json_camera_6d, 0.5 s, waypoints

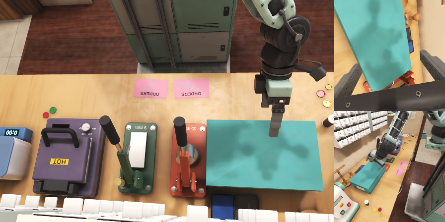R 260 14 695, 8 81 58, -13 58 -80, 110. Camera 913, -14 -33 -93
{"arm": {"position": [0.260, 0.014, 0.695], "rotation": [0.989, 0.010, -0.150, -0.128, 0.581, -0.803], "gripper": 0.110}}

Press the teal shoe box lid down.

{"arm": {"position": [0.259, 0.009, 0.692], "rotation": [0.989, 0.014, -0.149, -0.130, 0.583, -0.802], "gripper": 0.110}}
